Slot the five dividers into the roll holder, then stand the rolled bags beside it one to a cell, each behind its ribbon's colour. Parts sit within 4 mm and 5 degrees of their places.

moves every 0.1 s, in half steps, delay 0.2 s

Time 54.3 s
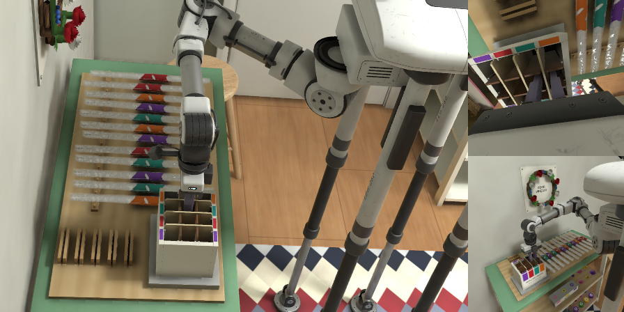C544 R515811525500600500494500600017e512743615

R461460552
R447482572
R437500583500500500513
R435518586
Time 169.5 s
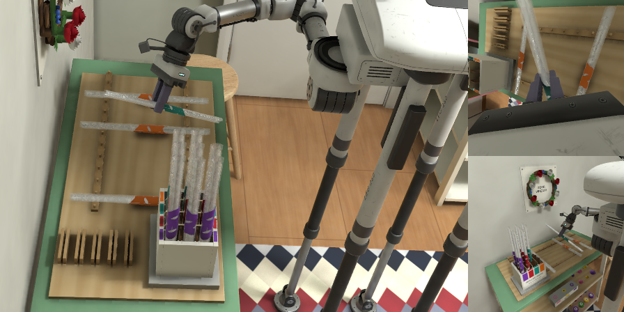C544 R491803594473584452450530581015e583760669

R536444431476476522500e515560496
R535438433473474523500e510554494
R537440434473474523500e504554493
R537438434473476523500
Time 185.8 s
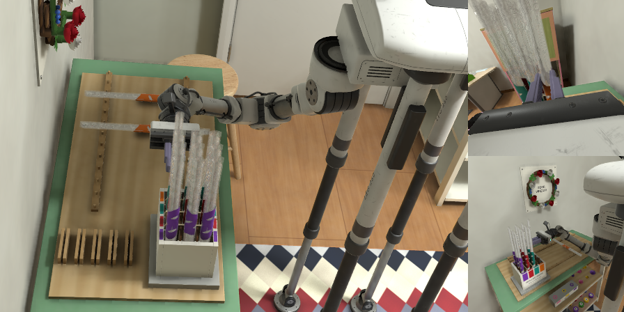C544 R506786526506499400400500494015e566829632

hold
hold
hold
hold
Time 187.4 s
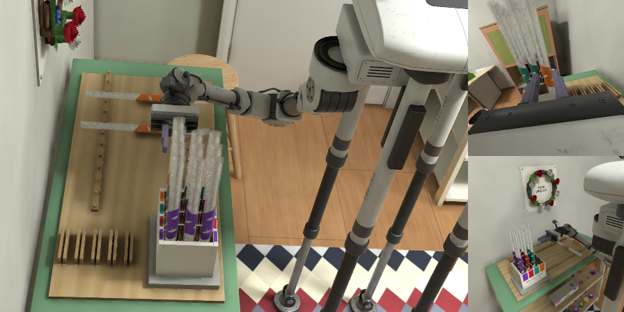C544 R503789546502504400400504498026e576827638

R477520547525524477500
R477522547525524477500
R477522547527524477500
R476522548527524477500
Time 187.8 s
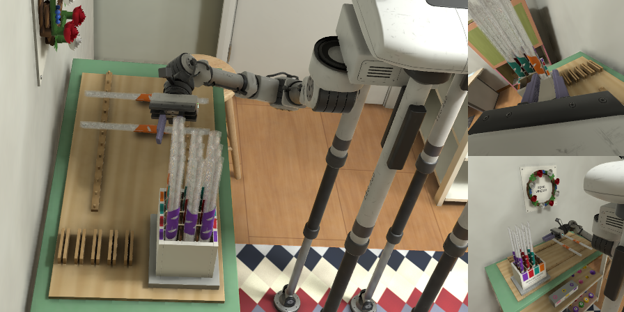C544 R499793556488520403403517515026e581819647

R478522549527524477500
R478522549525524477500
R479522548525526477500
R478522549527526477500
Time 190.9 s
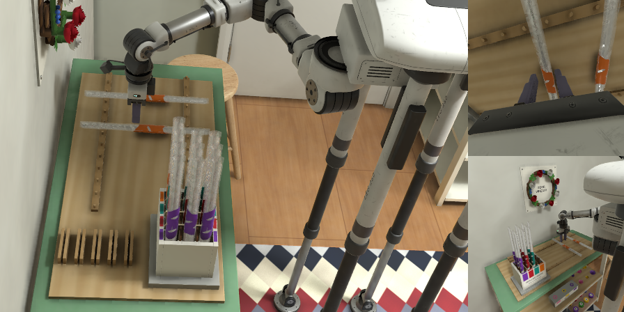C544 R477829616500600500494500600034e555756661

R501556498
R499564497
R498552499
R500534500
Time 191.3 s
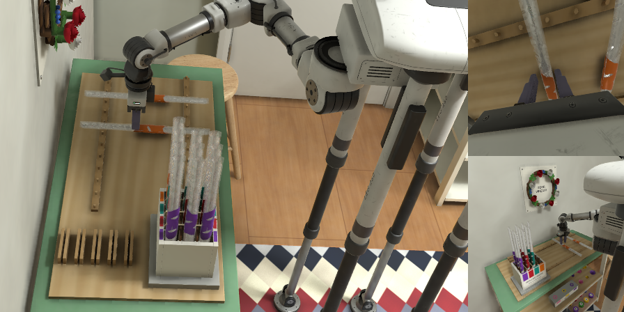C544 R477835616500600500494500600034e554759661

hold
R502506501
R500500500
R500500500500500500479
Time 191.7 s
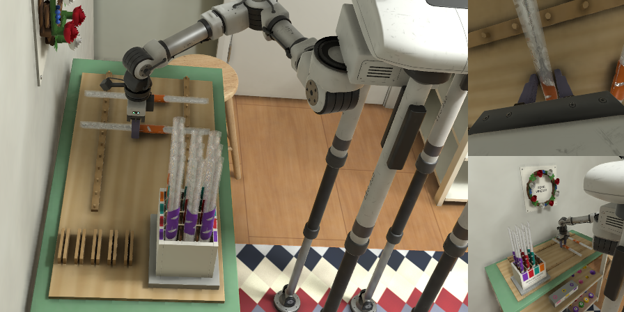C544 R477843616500600500494500600034e553763661

hold
hold
hold
hold
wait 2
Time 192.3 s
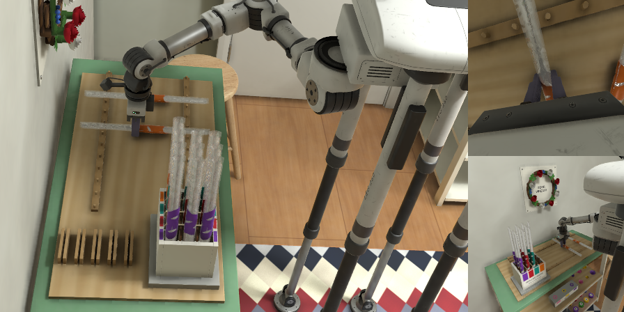C544 R477843616500600500494500600017e554763661

hold
R500490500500500500497
R500478500
R502458496497498501500
R504444488494494504500
R507434477489490508500e527486513
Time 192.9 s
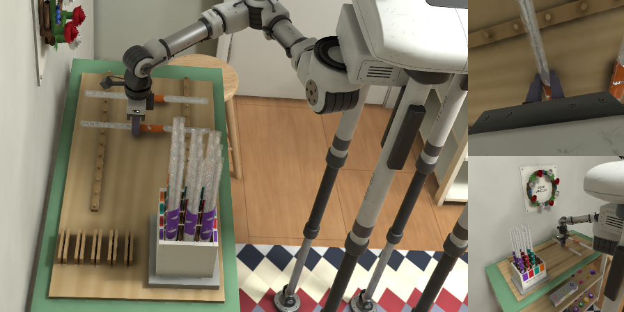C544 R477841616500600500494500600016e554762661

R512432466485486513500
R518438455480482519500
R519444447476478522500
R521446444475476523500
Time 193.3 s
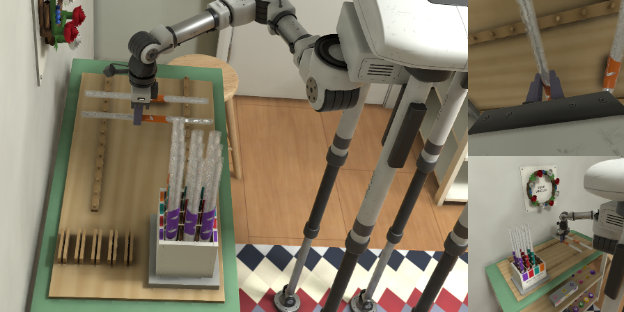C544 R479828611495600493488506599015e558759663

R521446444473476523500
R522446442473476523500
R521444444473476523500
R524444443473476523500
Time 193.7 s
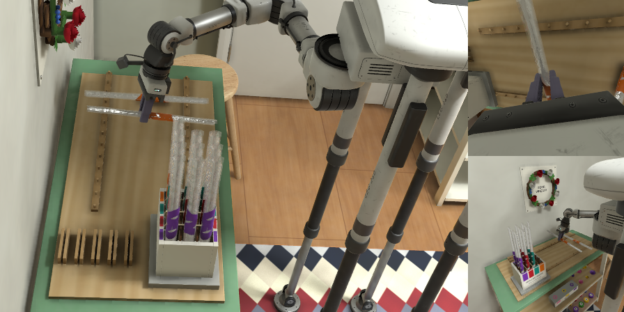C544 R483817601482595475471519594015e569761666

R524444443473476523500
R524444443475474523500
R524444443476476522500
R526442443474476521500
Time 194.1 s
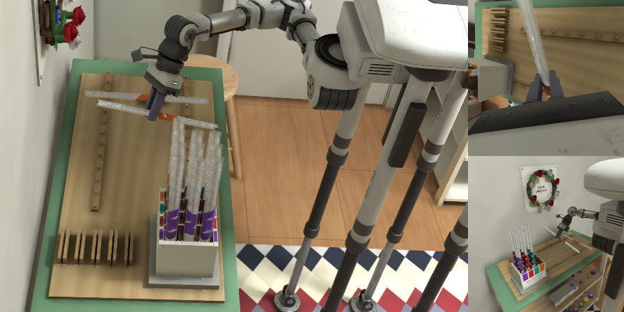C544 R487807591474587457454528584015e577768668

R526442443473476523500e513556495
R526442443473476523500e506562492
R526442443473476523500
R527440444473474523500
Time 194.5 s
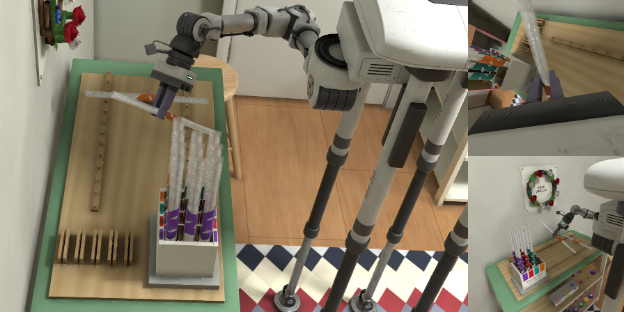C544 R493794578470571436434533568015e580777667

R527442444473474523500
R527440444473476523500
R527442444473476523500
R529442445473476523500
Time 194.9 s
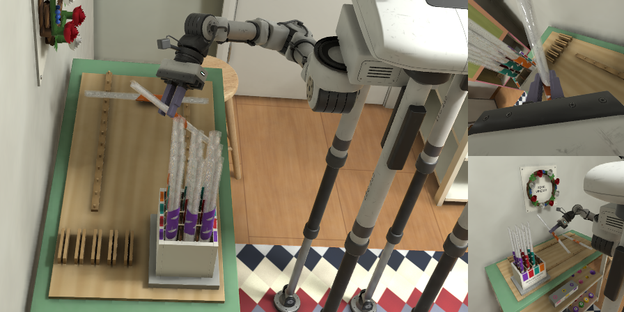C544 R498782567473554420419532549015e580788664

R529440445473476523500
R531440446475476523500
R530440448475476523500
R530442448473476523500
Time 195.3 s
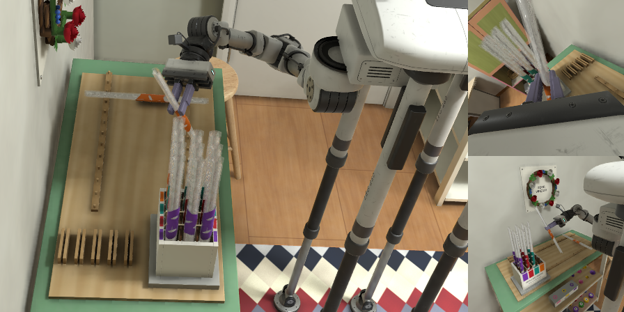C544 R504771556480534408408525530015e575798660

R531444446473476523500
R528450438474476521500
R525458430477478520500
R519474425480482517500
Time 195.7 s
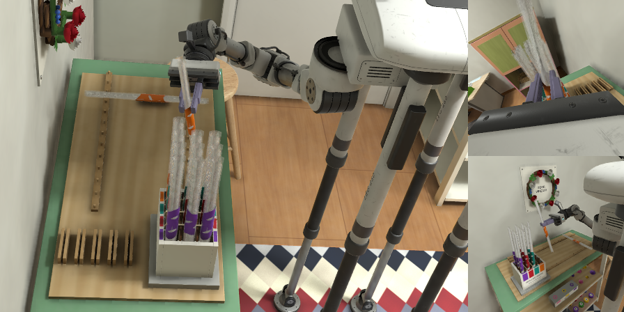C544 R510759546492515402401514510015e566806653

R516488427484486514500
R509496442489492508500
R504500460496496505500
R501502480
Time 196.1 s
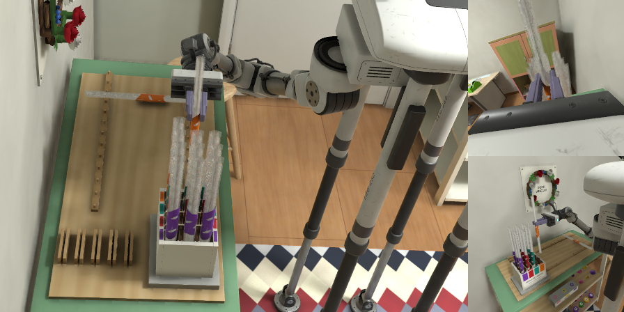C544 R515753532504502400400502496015e555811644

hold
R500500500
hold
hold
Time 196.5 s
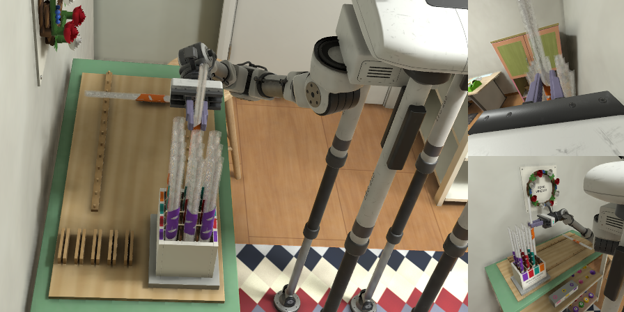C544 R515753526506500400400500494015e551811642

hold
R500508500
R500520500
R499544502
R499566502
R500586500
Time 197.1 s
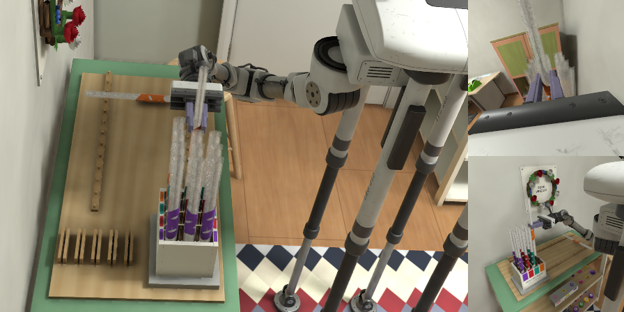C544 R515755526506500400400500494015e552812642

R500596500
R500598500
R500592500
R500576500
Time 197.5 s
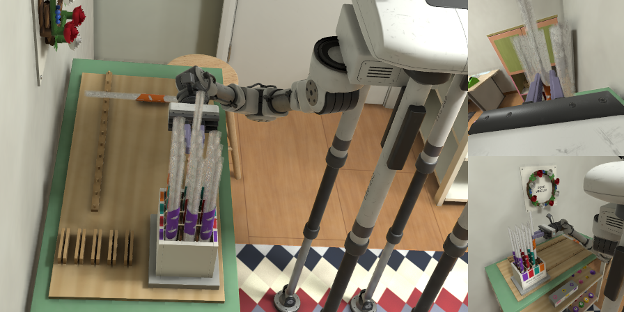C544 R515772526506499400400500494015e563824637

R500558500
R500536500
R500518500500500500511
R500506500
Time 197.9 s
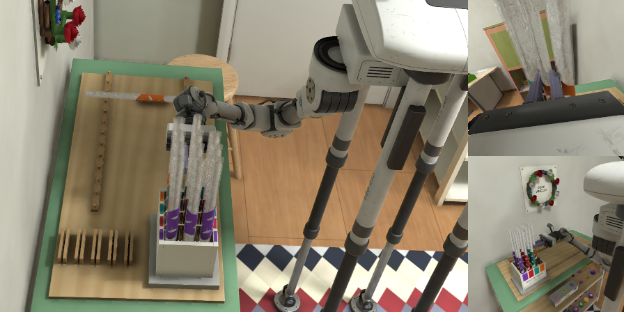C544 R515786526506499400400500494015e574833631

hold
R498502499
hold
hold
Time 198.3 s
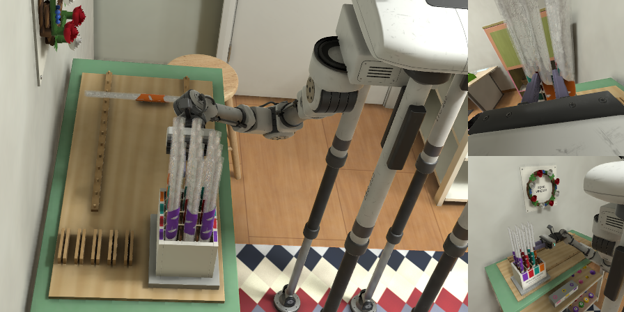C544 R515788526506499400400500494026e576834630

hold
hold
R501500512
R498500526
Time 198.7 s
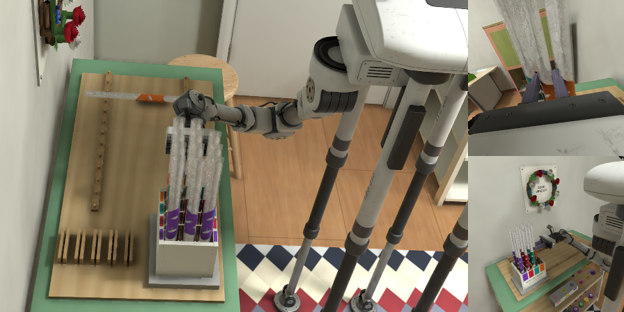C544 R515788526506499400400500494026e576834630

R498500550
R495500569
R493502583504502497500
R489506586507504495500
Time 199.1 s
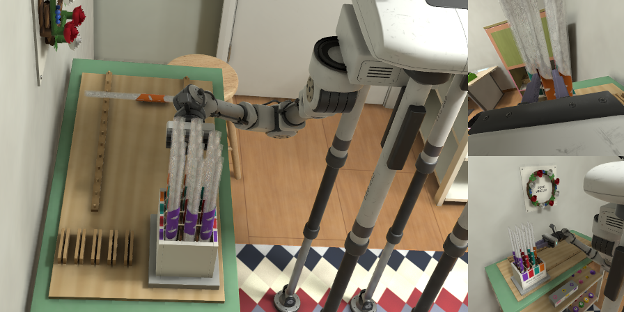C544 R515788531505499400400500495026e578833631

R482510582512510488500
R476514575517516484500
R471518573523522480500
R470522570524524478500
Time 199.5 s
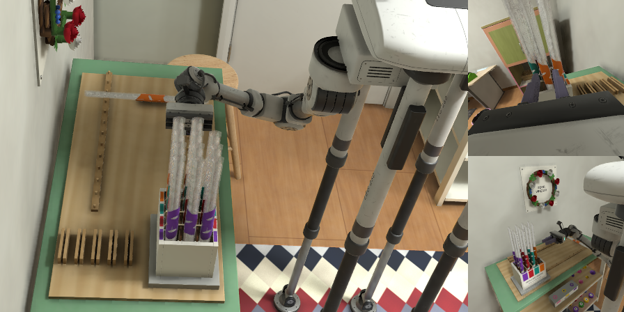C544 R512789550501505400400505500026e585830637

R468522569527524477500
R468522569525524477500
R468522569527524477500
R469522572527524477500
